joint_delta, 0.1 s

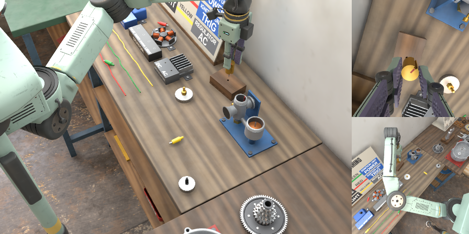R joints -27 111 77 83 -110 -105 17, 735 -165 972, 0 0 -100, -98 -21 0, 24. Torso joints 559. Base. Camera 93 -710 1710, 40 50 -77, 77 -64 -2

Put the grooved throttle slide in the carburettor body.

R526555511482447501211476 B500500500
